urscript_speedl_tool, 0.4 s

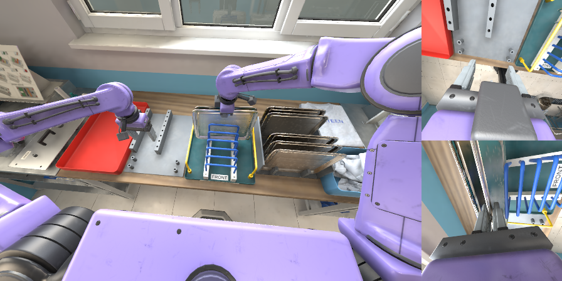R 61 464 433, 0 96 28, -3 28 -96, 11. L -277 490 325, 0 100 0, 100 0 -9, 70. Base. Head 5 58. Camera 1530, 0 85 53, 100 0 0

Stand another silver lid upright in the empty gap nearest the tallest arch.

speedl(in_tool([-0.001, 0.007, 0.024, -0.01, 0.00, -0.01]), a=5) # right
rq_move(255) # right
speedl(in_tool([0.000, 0.000, 0.000, 0.00, 0.00, 0.00]), a=5) # left
rq_move(65) # left
set_base([0.000, 0.000, 0.000])
set_head([0.00, 0.00])
